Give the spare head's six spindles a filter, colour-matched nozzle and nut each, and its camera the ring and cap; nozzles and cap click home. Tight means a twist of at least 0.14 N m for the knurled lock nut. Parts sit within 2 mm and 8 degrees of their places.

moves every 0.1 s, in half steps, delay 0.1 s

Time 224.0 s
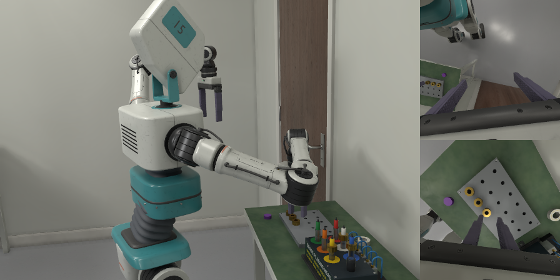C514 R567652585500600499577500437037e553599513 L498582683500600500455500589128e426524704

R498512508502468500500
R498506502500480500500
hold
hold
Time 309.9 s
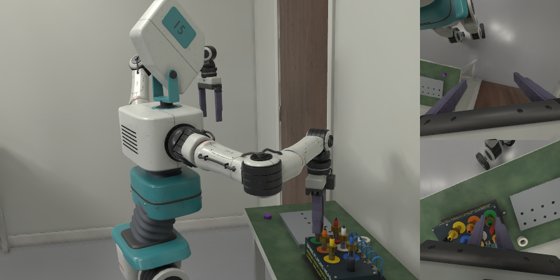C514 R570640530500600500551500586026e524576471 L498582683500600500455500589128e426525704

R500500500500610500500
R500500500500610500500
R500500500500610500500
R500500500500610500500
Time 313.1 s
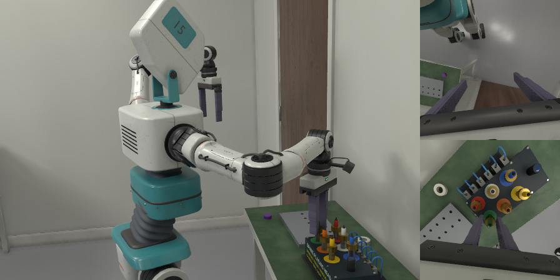C514 R571640529499600500438499421035e524577471 L498582683500600500455500589128e426525704

R500500500500390500500
R500500502500390498500
R500500500502390500500
R500498500500390500500
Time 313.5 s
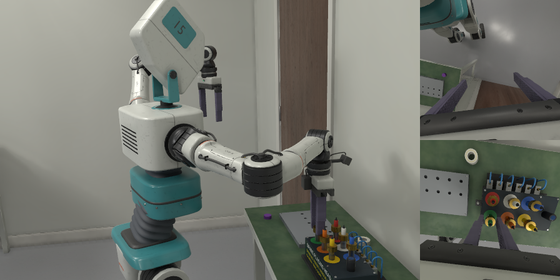C514 R570640530500600500516500401035e524576471 L498582683500600500455500589128e426525704

R500500500500390500500
R500500500500390500500
R500500500500390500500
R500500500500390500500
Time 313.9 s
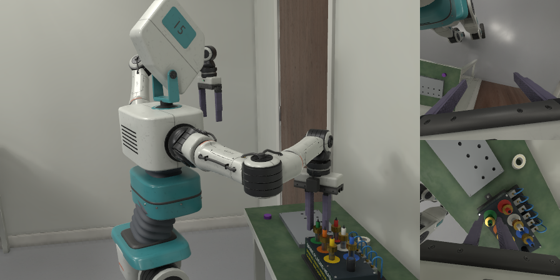C514 R570640530500600500584500445035e524576471 L498582683500600500455500589128e426525704

R500500500500390500500
R500500500502390500500
R500500500500390502500
R500500500500390500500
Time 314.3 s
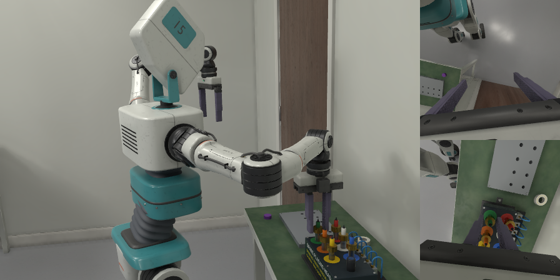C514 R570640530500600500597500524035e524576471 L498582683500600500455500589128e426525704

R500500500500388500500
R500500500500390500500
R500500500500390500500
R500500500500390500500
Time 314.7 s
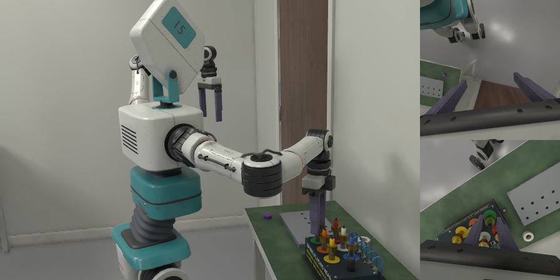C514 R570640530500600500548500588035e524576471 L498582683500600500455500589128e426525704

R500500500500390500500
R500500500500390500500
R500500500500390500500
R500500500500396500500
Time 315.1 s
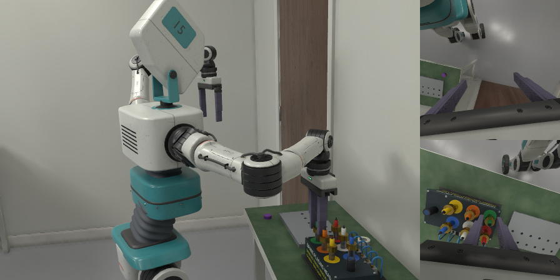C514 R570640530500600500467500595035e524576471 L498582683500600500455500589128e426525704

R500500500500436500500
R500500500500478500500
hold
R500500500500500500482
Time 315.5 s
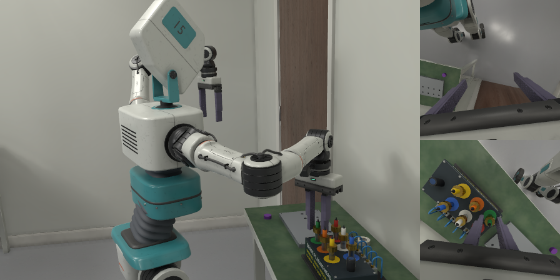C514 R570640530500600500434500575035e524576471 L498582683500600500455500589128e426525704

hold
hold
hold
R500500500
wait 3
R500500500500546500500
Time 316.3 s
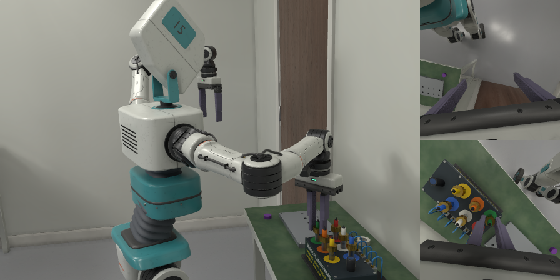C514 R570640530500600500434500575026e524576471 L498582683500600500455500589128e426525704

R500500500500592500500
R500500500500608500500
R500500500500610500500
R500500500500610500500
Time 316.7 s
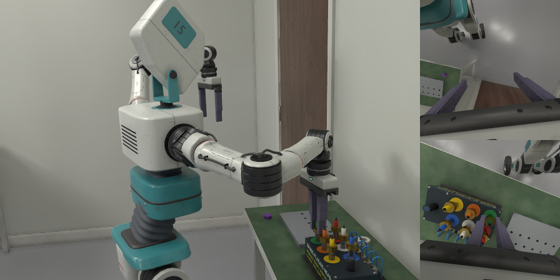C514 R570640530500600500481500598026e524576471 L498582683500600500455500589128e426525704

R500500500500610500500
R500500500500612500500
R500500500500612500500
R500500500500610500500
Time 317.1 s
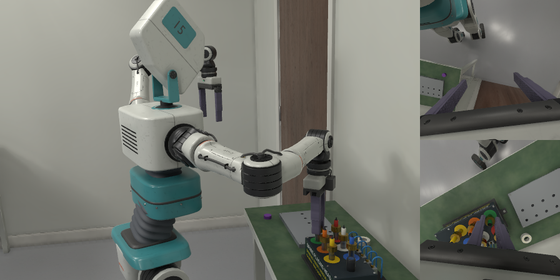C514 R570640529500600500560500580026e524576471 L498582683500600500455500589128e426525704

R500500500500610500500
R500500500500610500500
R500500500500610500500
R500500500500610500500
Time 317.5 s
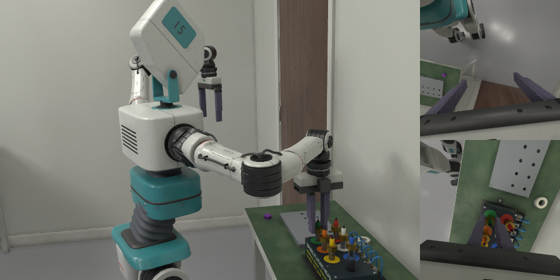C514 R570640529500600500599500510026e524576471 L498582683500600500455500589128e426525704

R500500500500610500500
R500500500500610500500
R500500500500612500500
R500500500500612500500
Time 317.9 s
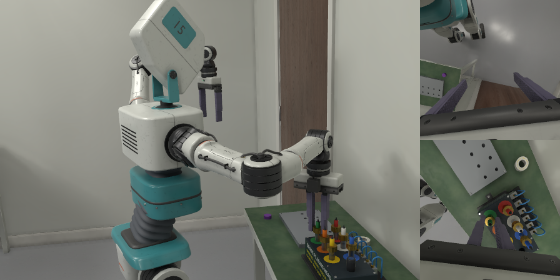C514 R570640529500600500575500434026e524576471 L498582683500600500455500589128e426525704

R500500500500610500500
R500500500500610500500
R500500500500610500500
R500500500500610500500
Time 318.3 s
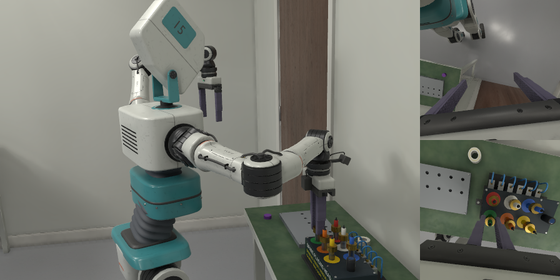C514 R570640530500600500502500400026e524576471 L498582683500600500455500589128e426525704

R500500500500610500500
R500500500500610500500
R500500500500612500500
R500500500500612500500
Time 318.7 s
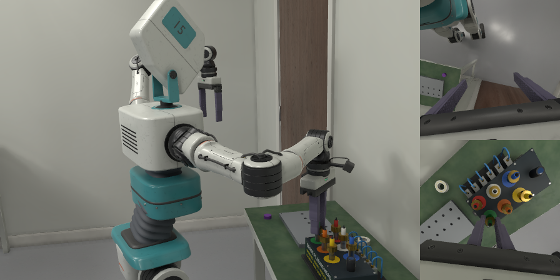C514 R570640530500600500428500431026e524576471 L498582683500600500455500589128e426525704

R500500500500610500500
R500500500500610500500
R500500500500602500510
R500500500500564500509
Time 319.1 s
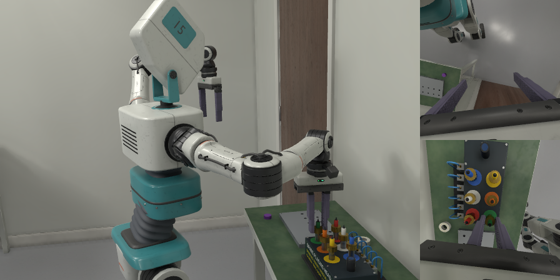C514 R570640530500600500400500507026e524576471 L498582683500600500455500589128e426525704

R500500500500524500500
hold
R500500500500492500500
R500500500500454500500
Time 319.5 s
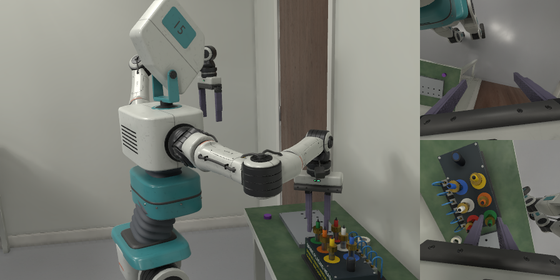C514 R570640530500600500407500535035e524576471 L498582683500600500455500589128e426525704

R500500500500412500500
R500500500500392500500
R500500500500390500500
R500500500500390500500
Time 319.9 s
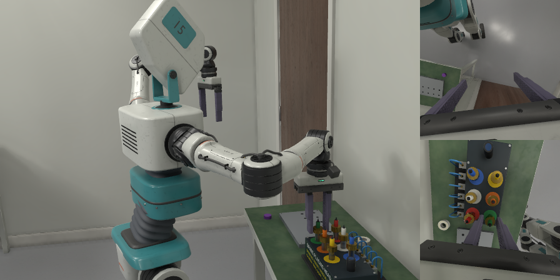C514 R570640530500600500402500482035e524577471 L498582683500600500455500589128e426525704

R500500500500390500500
R500500500500390500500
R500500500500390500500
R500500500500390500500
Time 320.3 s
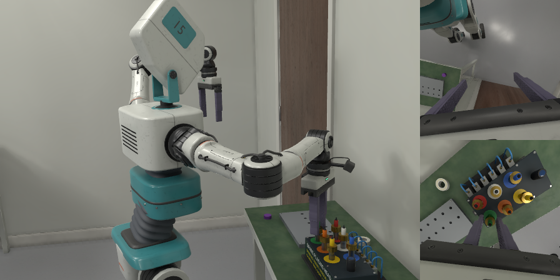C514 R570640530500600500447500415035e524577471 L498582683500600500455500589128e426525704

R500500500500390500500
R500500500500390500500
R500500500500390500500
R500500500500390500500
